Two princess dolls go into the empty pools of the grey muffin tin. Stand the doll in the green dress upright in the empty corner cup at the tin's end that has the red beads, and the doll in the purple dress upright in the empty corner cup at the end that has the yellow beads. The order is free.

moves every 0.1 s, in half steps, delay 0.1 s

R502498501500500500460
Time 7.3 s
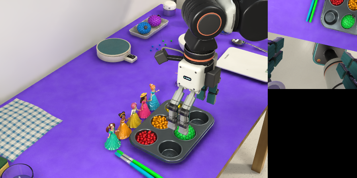C537 R530644420500600500559500581120e635528439

R505502519500500500460
R507508548500498500460
R509512575500496500460
R509516591500494500460
R511520599500494500468
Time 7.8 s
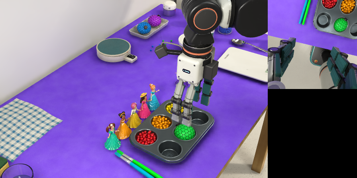C537 R531646432500600500557500582073e635528441

R511522604502496501500
R512522607502496501500
R512522607502494501500
R512522607502494501500
R510522606503494499500
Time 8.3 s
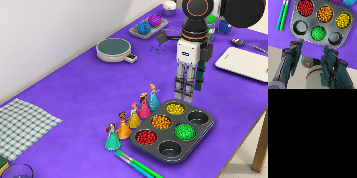C537 R534653458500600499553501585050e633529445

R510522606503494499500
R511524608503494499500
R511524608503494499500
R510524606502494501500
R510524606502496501500
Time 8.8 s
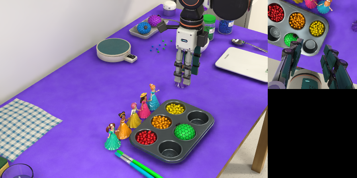C537 R536661491500600499548501588050e625531453

R512524607503496499500
R510524606503494499500
R510526606503494499500
R508526600502494501500
R509524591
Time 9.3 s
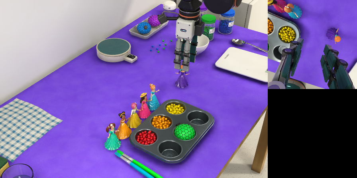C537 R538668520500600499543501590050e616536465

R508520577503496499500
R506516561
R504510537
R504502514500498500500
hold
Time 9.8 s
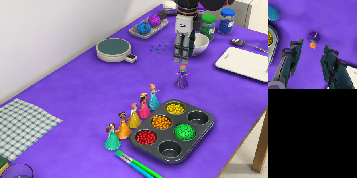C537 R540673536500600500541500591050e611541476

hold
hold
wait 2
R503494499
hold
hold
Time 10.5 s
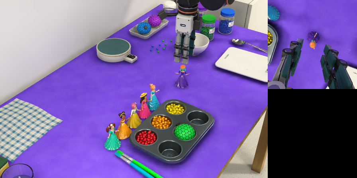C537 R540673536500600500540500592050e611541476

hold
R502522501
R502546501
R501550503
R502542501
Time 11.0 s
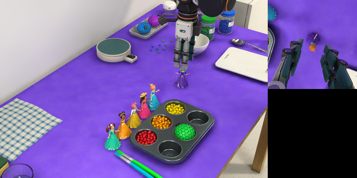C537 R540680536500600500540500592050e608543478

R503532499
R503524499
R502512501
hold
hold
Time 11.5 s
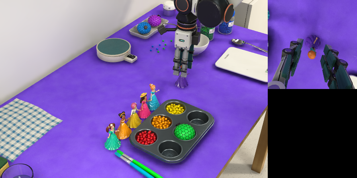C537 R540687537500600500540500592050e604547482

R503496499502500501460
R503498499502500501460
R501498498500500500460
R500498500500500500473
hold
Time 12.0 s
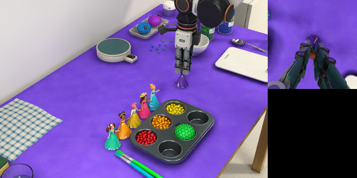C537 R540687537500600500540500592015e604547482

hold
R503492499
R502472497
R503450490
R507438469
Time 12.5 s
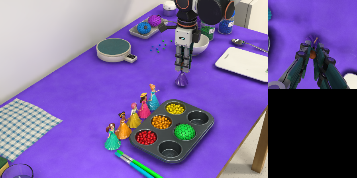C537 R540683536500600500540500592014e605546481

R509440445
R510456420500500500500
R512472405
R513484399
R514492397
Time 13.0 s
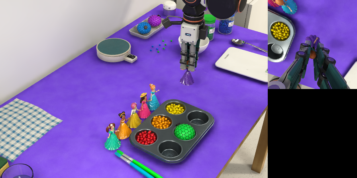C537 R542672517500600501540499592014e615537467

R514498397
R513500399
R513504408
R513508419
R510512436
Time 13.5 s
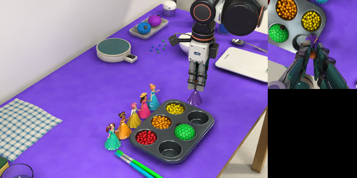C537 R545672492500600501540499592014e621532456

R509514454
R504510477
hold
R503498499
hold
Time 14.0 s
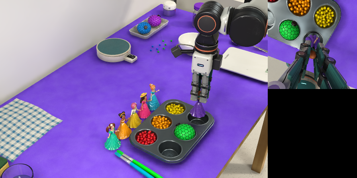C537 R546675481500600500540500592014e621532453

hold
hold
R503498502
hold
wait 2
R503518502
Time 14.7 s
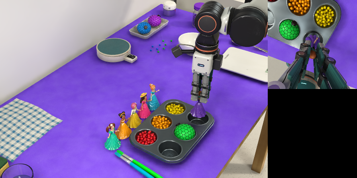C537 R547675481500600500540500592014e621532453

R503538502
R503540502
R504534500
R504526500
R502518501
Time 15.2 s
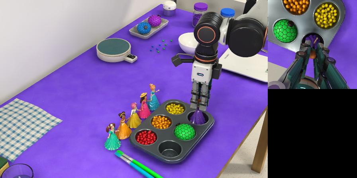C537 R547683481500600500540500592014e613535457

R502508501
hold
hold
R503498499500500500536
hold
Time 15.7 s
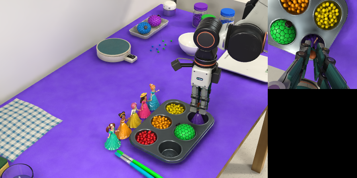C537 R547687482500600500540500592014e610537458

hold
hold
hold
hold
R502480501
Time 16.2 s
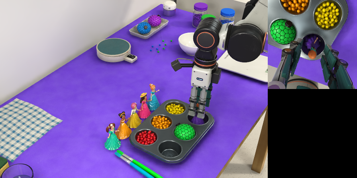C537 R547687481500600500540500592051e610537458

R500452500
R493436496500492500500
R476434490502480501500
R455448485503470502500
R440466479503464502500
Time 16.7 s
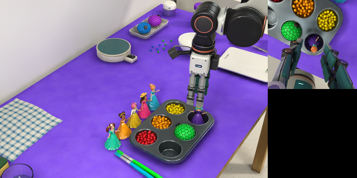C537 R543673480500600501531499595051e620532453

R431480476503462502500
R428488476503462502500
R428492476503462502500
R429494475502464501500
R429496475502464501500
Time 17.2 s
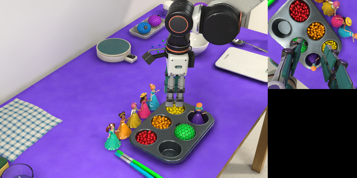C537 R523670473499600504495496600051e613534451

R429496475503464502500
R429496475503464502500
R429498475503464502500
R429500475503462502500
R431500476501462503500
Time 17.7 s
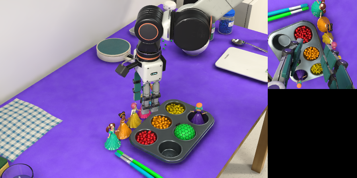C537 R502670466497600507461493592051e601540449

R431500476501464503500
R431502476503464502500
R437506477503468502500
R448512481502472501500
R467510490501480503500
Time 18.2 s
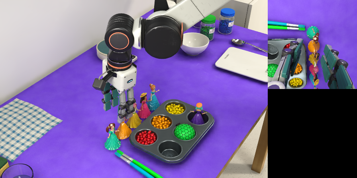C537 R485671460494600507435491575051e589547447

R489504496
hold
hold
R502496501500500500500
R502508501
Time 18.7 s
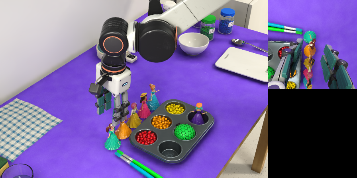C537 R480673458492599507429490569051e586550447

R501530503
R500544504
R500542504
R501534503
R501526503
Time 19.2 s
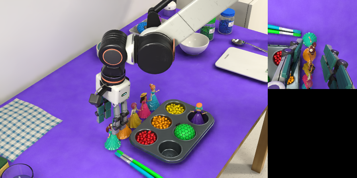C537 R480683459493599507429490569051e581554447

R501516503
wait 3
R503496499
hold
R503496499
hold
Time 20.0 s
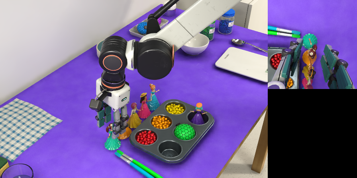C537 R480686459493599507429490569051e579556448

hold
R503496499500500500460
R503496499500500500460
R502496501500500500460
R502496501500500500460
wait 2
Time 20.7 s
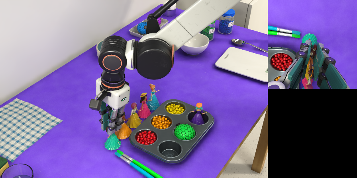C537 R480686459493599507429490569014e579556448

hold
R503496499500500500495
R503484499
R501464498
R506444490
R513434478
R534442466
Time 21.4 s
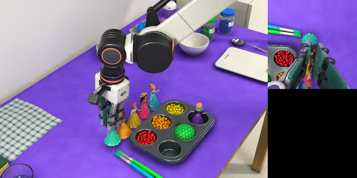C537 R480679458493600507429490569013e582553447

R560462457
R581478457
R590488465
R592494478500500500500
R593496488
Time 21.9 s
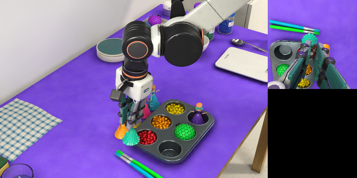C537 R497670448492599508429489569013e598541443

R591498495
R581502504
R565508508
R545516510
R525514508
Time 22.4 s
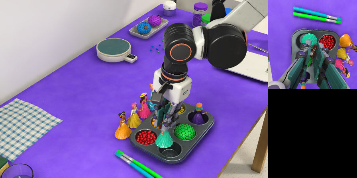C537 R519671447492599508429489569013e612535442

R511506504
hold
R503496499
hold
R503508499
R501528498
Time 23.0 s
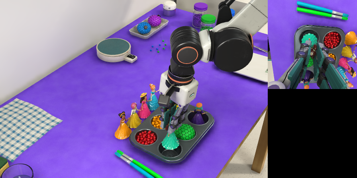C537 R522674448493599508429489569013e612535442

R499538497
R500534500
R502528501
R503520499
R503512499
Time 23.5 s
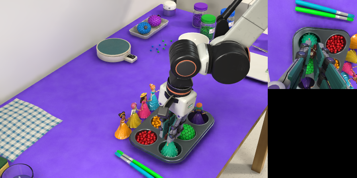C537 R522683447493599508429489569013e603538442

hold
hold
R503498499497500501537
hold
R502498501500500500500
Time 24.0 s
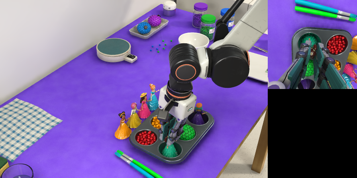C537 R522685447493599508429489569013e602539442

hold
hold
hold
R503494499
R503474499
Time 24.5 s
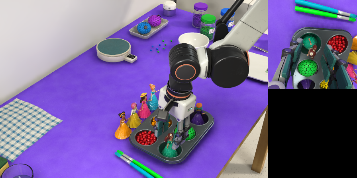C537 R522685447493599508429489569051e602539442

R502452501
R503436502
R503428502
R503428499
R503432499
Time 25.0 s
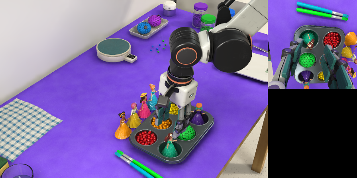C537 R522672447493599508429490569051e613534442

R502442501
R502458501
R502478501
hold
hold
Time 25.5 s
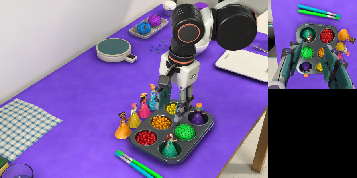C537 R522659447493599508429490569051e623531442

hold
hold
hold
hold
hold
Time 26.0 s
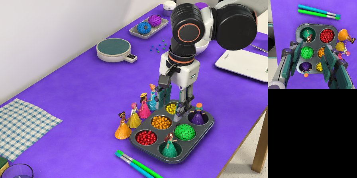C537 R522659447493599508429489569051e623531442

hold
hold
hold
hold
hold
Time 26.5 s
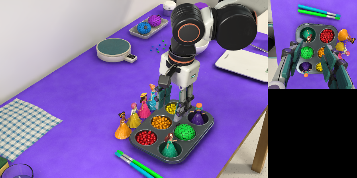C537 R522659447493599508429489569051e623531442

done
